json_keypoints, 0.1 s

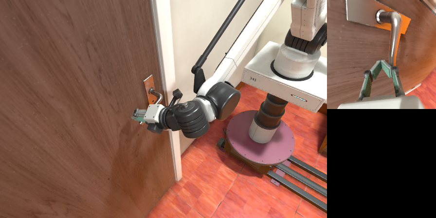R 794 -285 1053, 14 -86 -49, -40 40 -82, 0. Camera 1010 116 1587, -43 -49 -76, -67 73 -10
{"arm": {"points": [776.4, -181.6, 1111.4, 797.5, -289.0, 1061.3, 789.5, -281.1, 1044.8]}}

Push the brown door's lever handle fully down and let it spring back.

{"arm": {"points": [766.3, -179.2, 1075.9, 791.1, -288.5, 1032.0, 780.4, -282.7, 1016.1]}}
